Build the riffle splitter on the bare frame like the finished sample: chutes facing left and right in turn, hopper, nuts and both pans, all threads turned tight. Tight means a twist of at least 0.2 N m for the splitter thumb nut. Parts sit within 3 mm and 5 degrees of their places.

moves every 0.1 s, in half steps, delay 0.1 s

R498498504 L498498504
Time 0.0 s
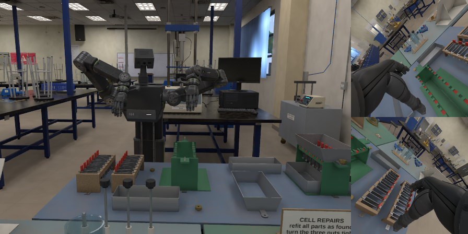C509 R427557624500600500486500401081t513490603i518589604m503590605r489590602l476588586e363487672 L517545600500600500514500599081t513510603i518411604m503410605r489410602l476412586e566512683

hold
Li501500500r500509501l500502501
Lm501500500r500536496l502520506
Li502500500m502500500r502553473l505545497
Lr502543457l506551473
Lr502519463l503531461
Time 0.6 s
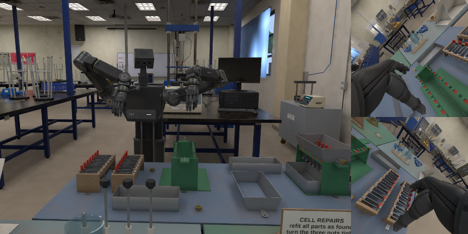C509 R427557624500600500486500401081t513490603i518589604m503590605r489590602l476588586e363487672 L517545600500600500514500599081t513510603i519411604m504411605r489448596l478436591e566512683

Ll502509469
Ll500500489
Lr500499496l501500496
R499496502 L498496504
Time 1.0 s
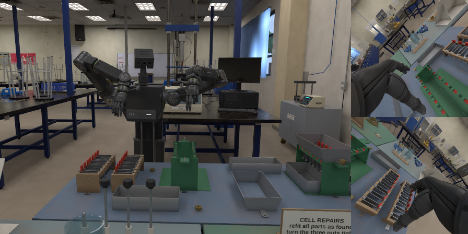C509 R427557624500600500486500401081t513490603i518589604m503590605r489590602l476588586e363487672 L517545600500600500514500599081t513511603i520411604m505411605r491467559l482468552e566512683

R499488502e501488498 L498486504e498486499
R499474502e501474498 L498472504r500500499e498472499
R498458504e499460497 L499458502e499456497
R496446503e498450499 L498446504e498448499
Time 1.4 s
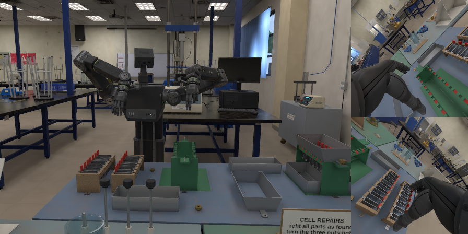C509 R427555624500600500486500401081t513490603i518589604m503590605r489590602l476588586e363485672 L517543600500600500514500599081t513511603i520411604m505411605r491466556l482468551e565510683

R496434503e496446503 L498434504e496440498
R496436503e499446502 L496434503e496440498
R498442504e500446500 L499440502e498442499
R498444504e500446500 L499442502e498444499
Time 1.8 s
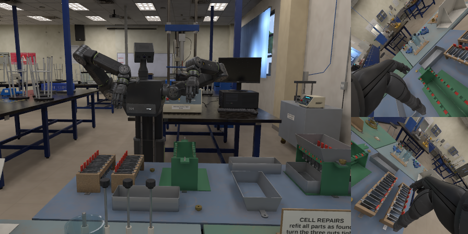C509 R427545624500600500486500401081t513490603i518589604m503590605r489590602l476588586e362476672 L517533600500600500514500599081t513511603i520411604m505411605r491466556l482468551e565501683

R499448502e501448498 L499446502e498446499
R498446504e500448500 L498446504e498446499
R498446504e500448500 L498446504e498448499
R498448504e501450498 L498448504e501448498
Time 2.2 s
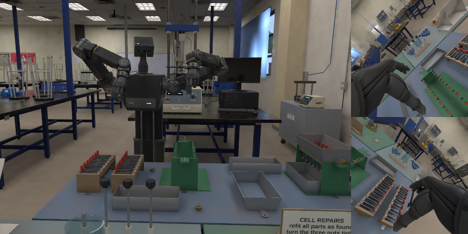C509 R427536624500600500486500401081t513490603i518589604m503590605r489590602l476588586e362467672 L517524600500600500514500599081t513511603i520411604m505411605r491466556l482468551e565491683

R498450504e501450498 L498448504e499448497
R498450504e502450496 L498450504e499448497
R498448504e501448498 L498448504e499448497
R498446504e501448498 L498446504e499446497
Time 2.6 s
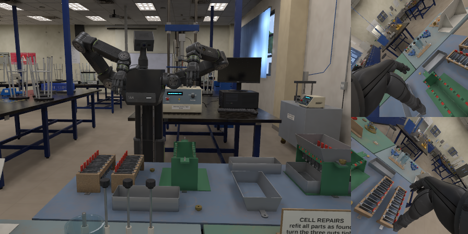C509 R427527624500600500486500401081t513490603i518589604m503590605r489590602l476588586e362458672 L517515600500600500514500599081t513511603i520411604m505411605r491466556l482468551e565483683

R498446504e501448498 L498446504e499446497
R498448504e501448498 L496446503e498446499
R496454503e502450496 L496452503e501450498
R496466503e503456495 L498464504e501458498
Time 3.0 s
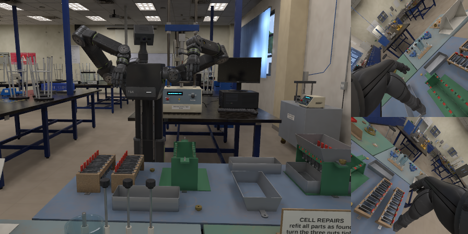C509 R427518624500600500486500401081t513490603i518589604m503590605r489590602l476588586e362449672 L517506600500600500514500599081t513511603i520411604m505411605r491466556l482468551e565474683

R499480502e501474494 L498478504
Re502488496
R499496502
hold
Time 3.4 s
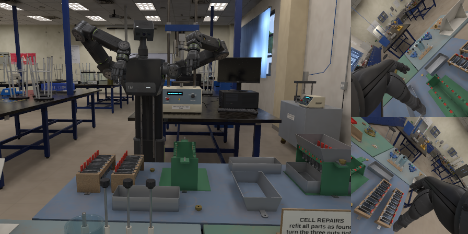C509 R427514624500600500486500401081t513490603i518589604m503590605r489590602l476588586e363444672 L517502600500600500514500599081t513511603i520411604m505411605r491466556l482468551e566468683

hold
hold
B502497494
L498498504 B506491481
B510483464
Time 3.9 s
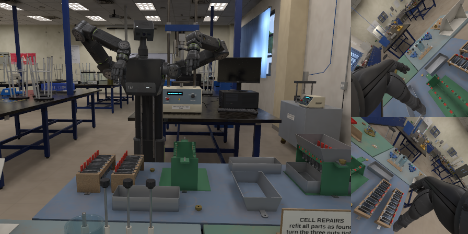C509 R427514624500600500486500401081t513490603i518589604m503590605r489590602l476588586e362443672 L516502600500600500514500599081t513511603i520411604m505411605r491466556l482468551e565468682

B514477450
B517471439
B520467432
B520465428
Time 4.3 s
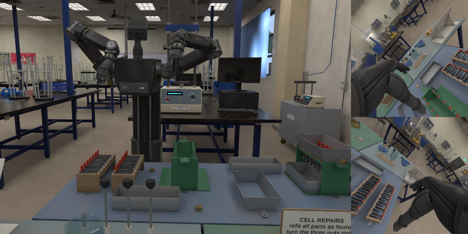C509 R404514624500600500472500404081t513490603i518589604m503590605r489590602l476588586e345444680 L489502588500600500527500596081t513511603i520411604m505411605r491466556l482468551e548467662

B520466429
B518469434
B516474444
B512480456
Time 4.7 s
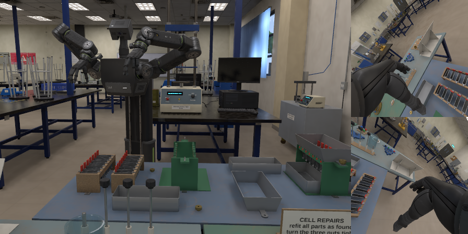C509 R367514629500600500453500412081t513490603i518589604m503590605r489590602l476588586e324443696 L443502576500600500547500589081t513511603i520411604m505411605r491466556l482468551e518469638

R505498503 B508486470
B504493486
hold
hold
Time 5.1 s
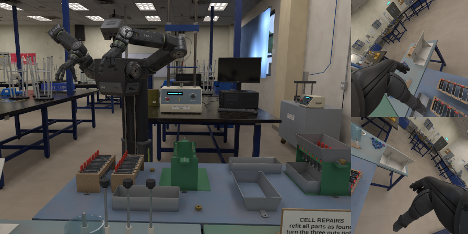C509 R351514635501600500445500416081t513490603i518589604m503590605r489590602l476588586e315443706 L422502575500600500555500584081t513511603i520411604m505411605r491466556l482468551e503469629

hold
hold
hold
hold
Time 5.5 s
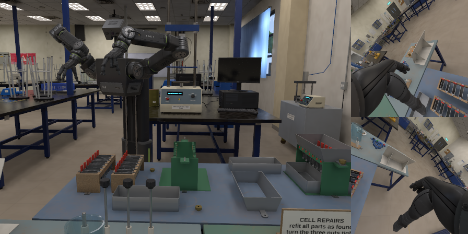C509 R354514634500600500445500416081t513490603i518589604m503590605r489590602l476588586e315443705 L424502574500600500555500584081t513511603i520411604m505411605r491466556l482468551e503468629

hold
hold
hold
hold
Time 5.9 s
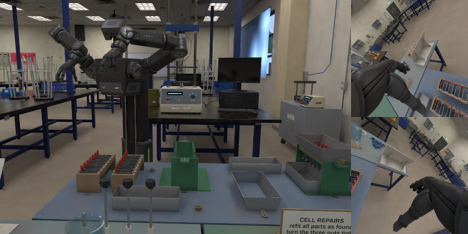C509 R352514634500600500445500416081t513490603i518589604m503590605r489590602l476588586e315443705 L423502575500600500555500584081t513511603i520411604m505411605r491466556l482468551e503468629

hold
hold
L513508493503500504500
L535522478505498507500t500497501i500505501m500503500
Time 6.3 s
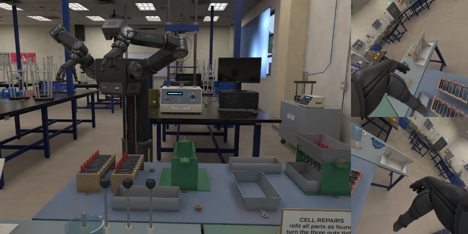C509 R353514634500600500445500416081t513490603i518589604m503590605r489590602l476588586e315444705 L424502574500600500555500584081t513511603i520411604m505411605r491466556l482468551e503468629

L568550455513496514500t500492501i500511501m500508500
L591576436517496518500t500488501i500514501m500512500
L591608428522502523500t500488500i500512500m500512500
Re501500498 L575632432523506524500t500489500i500511500m500512500e506676485
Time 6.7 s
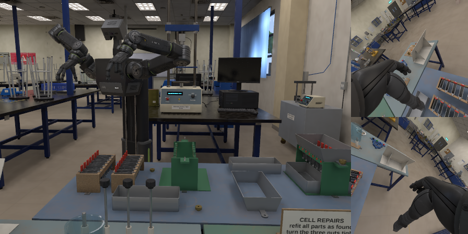C509 R353514634500600500445500416081t513490603i518589604m503590605r489590602l476588586e315444705 L432509568493600506553499585070t513503605i520422606m505418605r491466556l482468551e508483627

L546654445522512523500t500488500i500511500m500512500e499616497
L520664459519516519500t500486500i500511500m500512500e497550501
L494652477512520516500t500488500i500512500m500512500e487544491
L475634487509520512500t500490500i500506500m500512500e470566479
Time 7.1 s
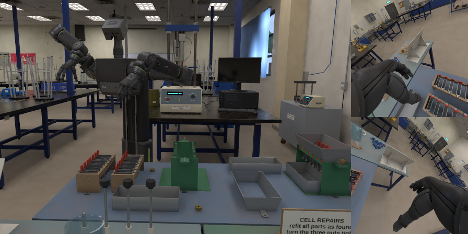C509 R353514634500600500445500416081t513490603i518589604m503590605r489590602l476588586e315443705 L442533558479596521559495581040t513488605i520436606m505434605r491466556l482468551e509506625

L457624495506524510500t500495500i500505500m500505500e456594476
L436628502503530506500t500497500m500504500
L414636508500538504500t500499500
L393634517496544503500t500493499i500505499m500505499r500500499l500500499
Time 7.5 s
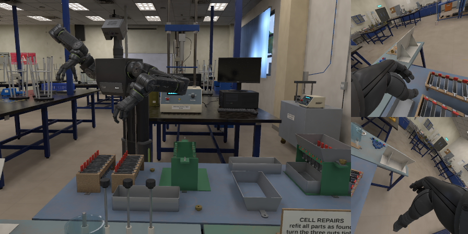C509 R353514634500600500445500416081t513490603i518589604m503590605r489590602l476588586e315443705 L436556556477593529570496571022t513479605i520444606m505444605r491466556l482468551e502520622

L378628523492550498500t500497500i500501500m500501500
L369618527484556491500t500499500
L365606527475564487500
L362590521463574480500i500499500
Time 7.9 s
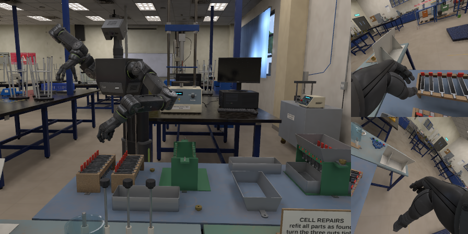C509 R353514634500600500445500416081t513490603i518589604m503590605r489590602l476588586e315443705 L417579558486594531587497549016t513475604i520446606m505446605r492466555l482468550e485537617

L366576512454578475500r500500501
L392560503454568475500
L424552498463552480500
L459550496477530488500
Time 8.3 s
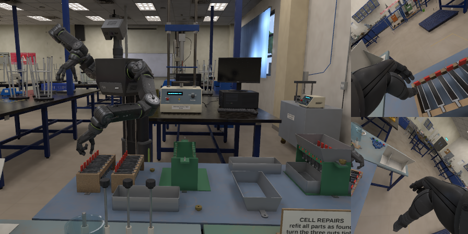C509 R353514634500600500445500416081t513490603i518589604m503590605r489590602l476588586e315443705 L395594560508599511599491509018t513476605i520445606m505446605r492466556l482468550e463543611

L484548500
L497534501495504497500
hold
hold
